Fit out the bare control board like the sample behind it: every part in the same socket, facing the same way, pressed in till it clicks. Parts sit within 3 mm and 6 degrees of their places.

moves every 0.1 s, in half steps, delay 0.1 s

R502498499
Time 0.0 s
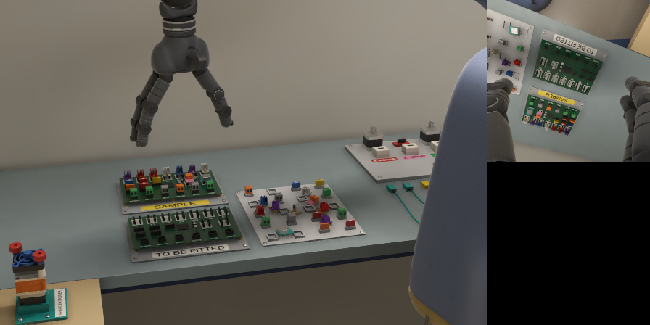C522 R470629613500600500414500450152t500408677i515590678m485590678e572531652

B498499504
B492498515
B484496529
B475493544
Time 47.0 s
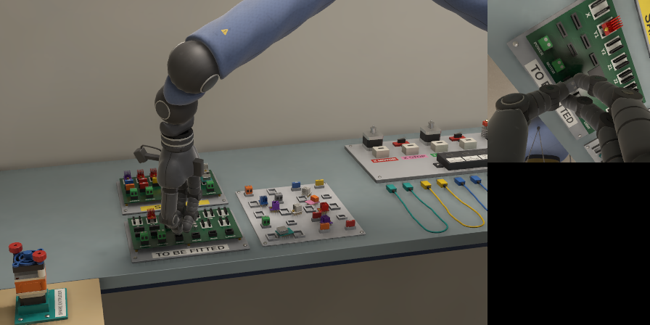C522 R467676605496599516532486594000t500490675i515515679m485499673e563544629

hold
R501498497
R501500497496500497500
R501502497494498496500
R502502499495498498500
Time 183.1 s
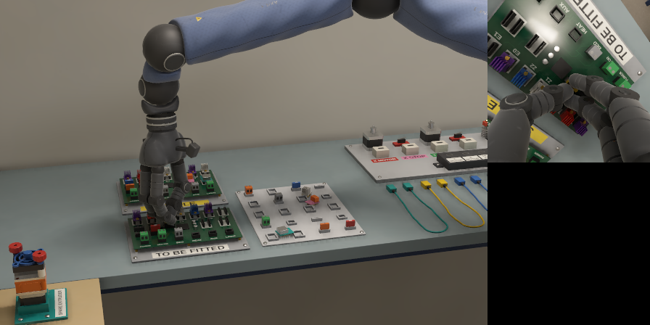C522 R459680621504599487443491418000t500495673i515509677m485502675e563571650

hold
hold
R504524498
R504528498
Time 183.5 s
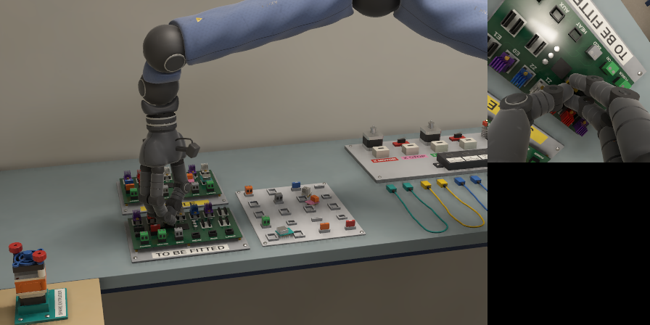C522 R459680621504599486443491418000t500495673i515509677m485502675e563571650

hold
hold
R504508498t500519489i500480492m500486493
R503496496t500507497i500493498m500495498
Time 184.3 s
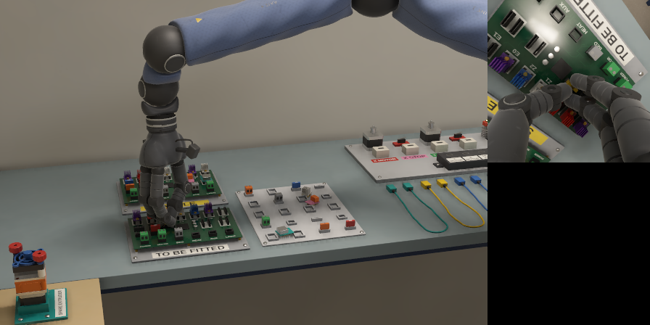C522 R459680621504599487443492418000t500492674i515512678m485504675e563570650

R512458501t500497499i500503499m500506500
R522456509502502499500t500493502i500505501m500511502
R543462523503508501500t500491502m500512502e531470531
R563470538503512501500t500492503m500509503e554456551
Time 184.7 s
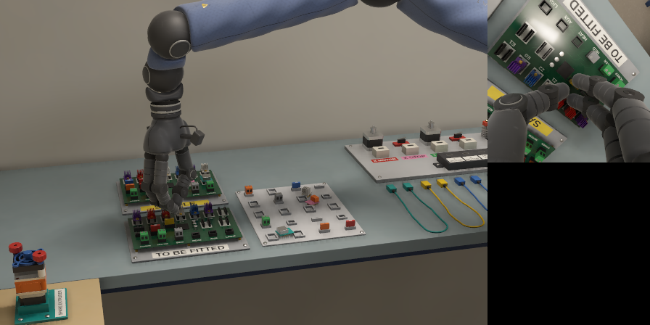C522 R464671623503599488441492420005t500486675i515516678m485512676e569563654

R584482548503514501500i500502500e570464570
R594490554503514501500t500497501e577480580
R599496556504514500500i500501500e581492583
R597498557504516500500m500501500e580496576
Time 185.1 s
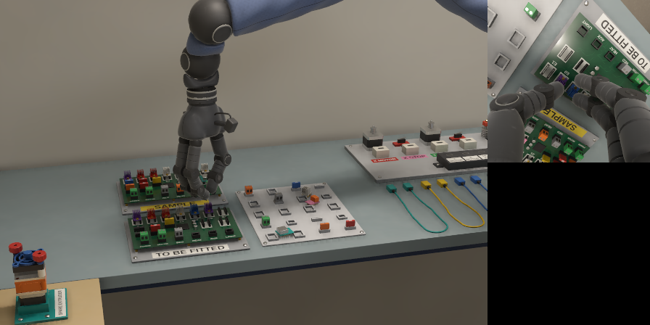C522 R482669635501600491433493426013t500481677i515517678m485517678e586557671

R597498557504516500500e583498573
R599498556504516498500e585500568
R599496556504516498500e584500561
R599498556504516498500e587502560
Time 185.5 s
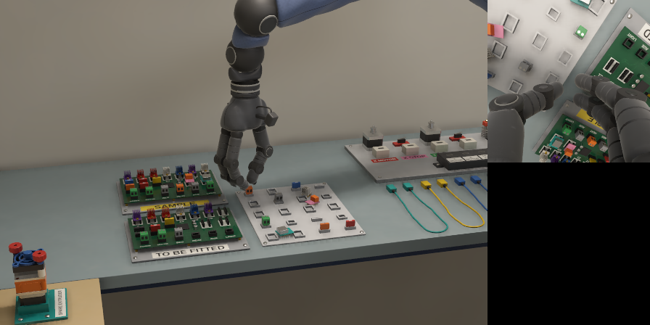C522 R503669647499600494425495434014t500481677i515517678m485518678e605555686

R595498556504516500500e586504553
R594500554504514500500e584506548
R584502548504514498500e576508541
R570506539504512498500e561510533
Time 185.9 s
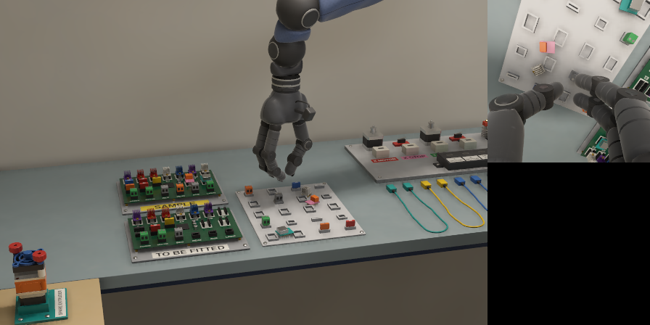C522 R522670659498600496418496443014t500481677i515518678m485518678e624556697

R550514529504508498500
R534518519
R517516507501502497500
R506510499
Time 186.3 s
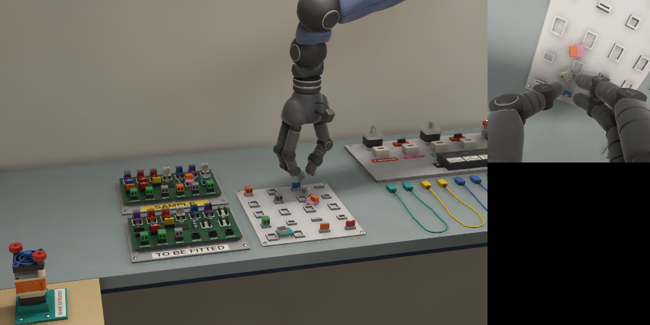C522 R530673664498600498416497446014t500481677i515518678m485518678e631558700

hold
R500498496
hold
hold
hold
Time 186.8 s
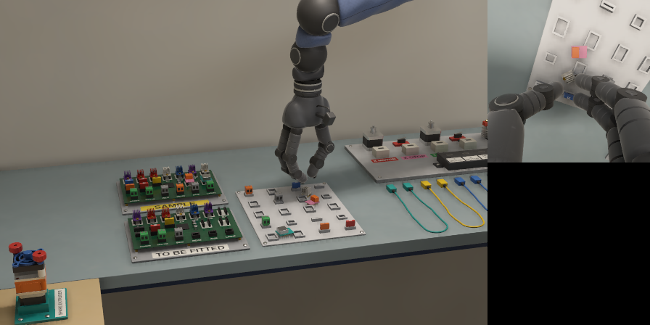C522 R530674664499600498416498446014t500481677i515518678m485518678e630558700

hold
R498496496
hold
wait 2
R500506496501502502500
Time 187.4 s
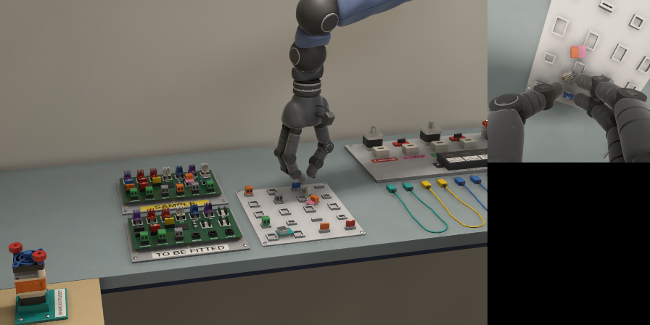C522 R530674664499600498416498446014t500481677i515518678m485518678e630558700

R500516496
R500522496501502502500
R499522498
R501520497501500502500
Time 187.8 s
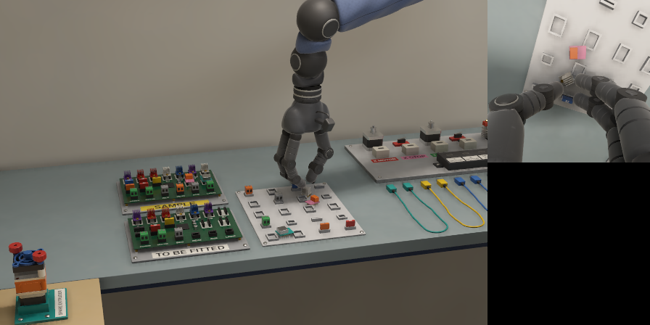C522 R530678664498600498415497447014t500481677i515518678m485518678e629561701

R501516497
R501508497
R499504498e497502499
hold
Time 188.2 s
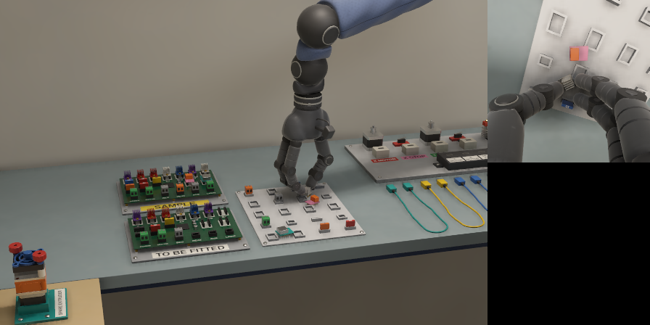C522 R530681664497600499415497447014t500481677i515518678m485518678e629562701

R501498497
hold
Rt500505500i500496500m500495500
hold
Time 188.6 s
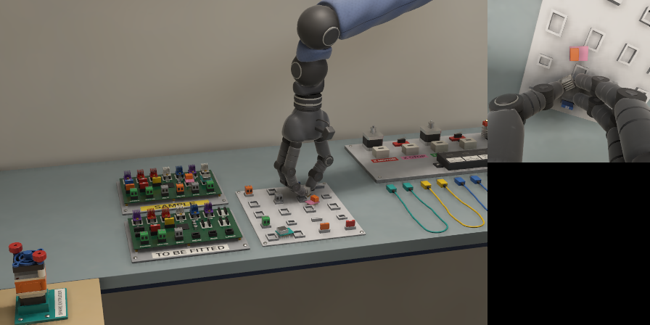C522 R530682664497600499415497447013t500482677i515517678m485517678e629562701

Rt500505500i500495500m500495500
Rt500501500i500501500m500495500
Rm500495500
Rm500495500
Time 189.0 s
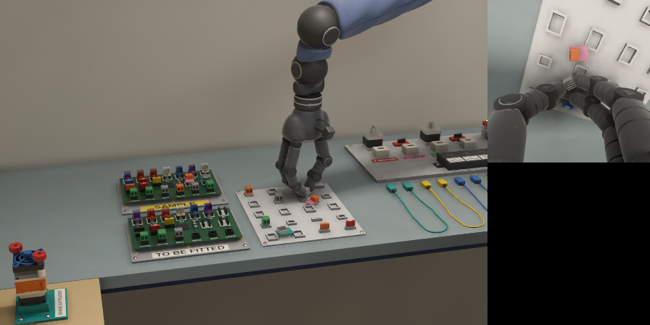C522 R530682664497600499415497447007t500484677i515516678m485511678e629562701

Rt500503499i500496499m500499499
Rt500506497i500494498m500498498
Rt500509497i500492498m500497498
Rt500508497
